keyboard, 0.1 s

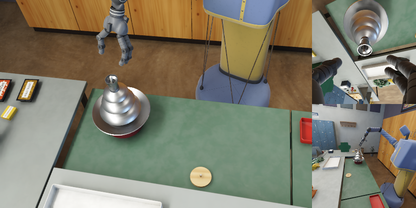R -291 1085 1050, -25 90 -35, 83 1 -56, 100, tips 0 -62 176, 15 60 178, -15 60 178. Base. Camera 1560, -8 81 58, 100 10 0

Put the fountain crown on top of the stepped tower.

esc
